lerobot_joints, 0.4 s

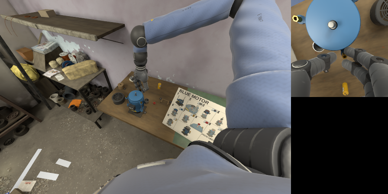R joints 114 39 -116 123 -72 9 151, 636 -182 189, 1 0 -100, 94 35 1, 12, tips 0 -17 176, 15 19 179, -15 16 178. Torso joints 750. Base. Head -20 49. Camera 130 -32 712, 61 -22 -76, -34 -94 0
{"j1.pos": 114.0, "j2.pos": 39.5, "j3.pos": -115.9, "j4.pos": 123.3, "j5.pos": -71.6, "j6.pos": 9.1, "j7.pos": 150.8, "grip.pos": 8, "thumb_x.pos": 0.0, "thumb_y.pos": -17.5, "thumb_z.pos": 176.5, "index_x.pos": 15.2, "index_y.pos": 18.9, "index_z.pos": 178.9, "middle_x.pos": -15.2, "middle_y.pos": 16.0, "middle_z.pos": 177.9, "t1.pos": 749.9, "forward.pos": 0.0, "left.pos": 0.0, "turn_left.pos": 0.0, "pan.pos": -19.7, "tilt.pos": 49.0}

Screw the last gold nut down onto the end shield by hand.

{"j1.pos": 114.0, "j2.pos": 40.0, "j3.pos": -116.2, "j4.pos": 122.3, "j5.pos": -71.9, "j6.pos": 9.3, "j7.pos": 149.4, "grip.pos": 7, "thumb_x.pos": 0.0, "thumb_y.pos": -17.0, "thumb_z.pos": 176.4, "index_x.pos": 15.2, "index_y.pos": 13.9, "index_z.pos": 176.9, "middle_x.pos": -15.2, "middle_y.pos": 15.7, "middle_z.pos": 177.9, "t1.pos": 749.8, "forward.pos": 0.0, "left.pos": -0.1, "turn_left.pos": 0.0, "pan.pos": -19.7, "tilt.pos": 48.9}
